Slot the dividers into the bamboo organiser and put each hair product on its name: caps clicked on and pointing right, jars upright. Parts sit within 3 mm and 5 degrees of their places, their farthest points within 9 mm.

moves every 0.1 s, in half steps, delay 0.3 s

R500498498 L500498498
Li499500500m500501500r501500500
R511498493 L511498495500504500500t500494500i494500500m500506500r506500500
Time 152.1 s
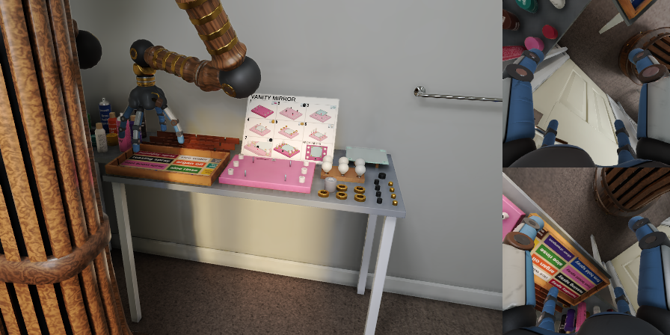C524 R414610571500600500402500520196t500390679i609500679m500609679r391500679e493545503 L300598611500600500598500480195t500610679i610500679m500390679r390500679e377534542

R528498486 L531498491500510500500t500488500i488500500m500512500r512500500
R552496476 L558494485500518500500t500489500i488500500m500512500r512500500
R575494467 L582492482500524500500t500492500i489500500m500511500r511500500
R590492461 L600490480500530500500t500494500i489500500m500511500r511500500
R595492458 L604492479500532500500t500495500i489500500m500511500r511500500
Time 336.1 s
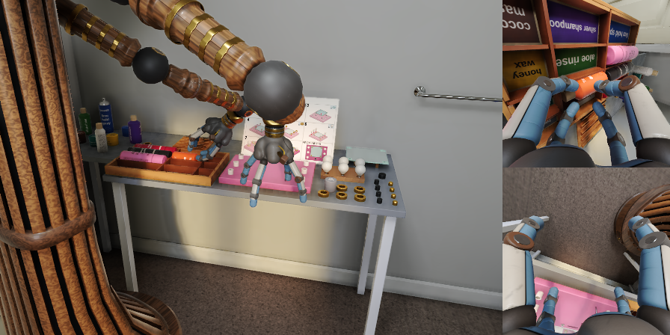C524 R519637528500600500416500554196t500390679i609500679m500609679r391500679e510537429 L447643624431571515436450442048t500534679i534500678m500466679r467499678e423547553

L480402513498508486500e513460429
L466406528499508484500t500503500i504500500m500497500r495501500e509464440
L446426545499508482500t500509500i509500500m500491500r490501500e503476457
L432446559499510482500t500512500i512500500m500488500r487500500e503486477
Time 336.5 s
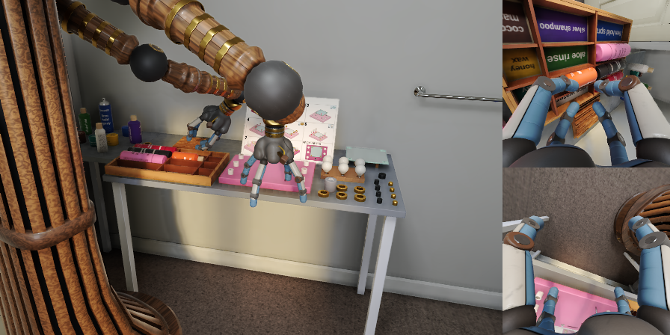C524 R519637528500600500416500554196t500390679i609500679m500609679r391500679e510537429 L446630625436575517431454444048t500534679i534500678m500466679r467499678e425542540

L423470567500508486500e501496496
L422486569502508488500e500504512
L420494571502508488500e499510522
L420498569500508486500e503508530
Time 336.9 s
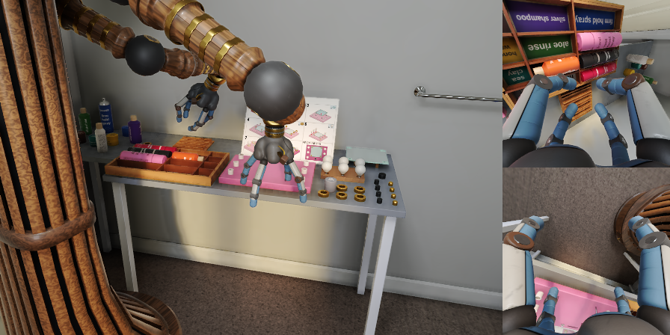C524 R519637528500600500416500554196t500390679i609500679m500609679r391500679e510537429 L436613634449584519422463450064t500542679i541500678m500459678r459500678e426536529

L418500570500508486500e504508538
L420498569502508486500e505506544
L420498569502508488500e504508550
L420498569502508488500e503508558
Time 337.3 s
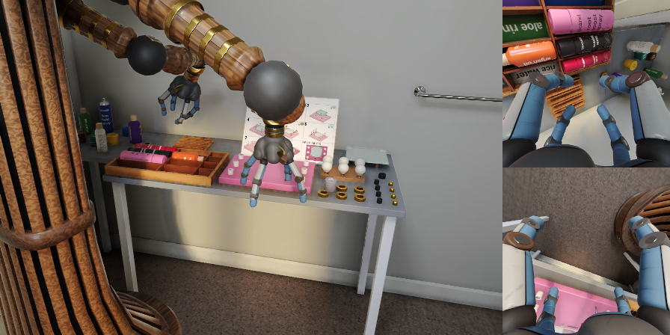C524 R519637528500600500416500554196t500390679i609500679m500609679r391500679e510537429 L419612650459589522415472455073t500546679i546500678m500454679r454500678e426536533

L420498569502508486500e502508564
L420498569504508485500e499508571
L420498569504508485500e496508578
L420498569502508486500e491510584
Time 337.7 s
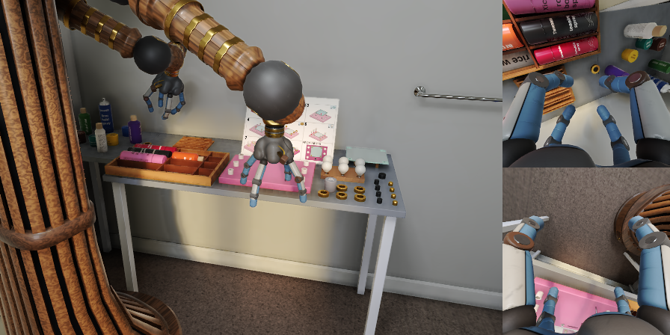C524 R519637528500600500416500554196t500390679i609500679m500609679r391500679e510537429 L403612665470592524410481460073t500546679i546500678m500454679r454500678e427538545

L418498570502508488500e486512589
L418498572504508487500e480510592
L420498569504508485500e474508595
L420498569504508485500e469508598
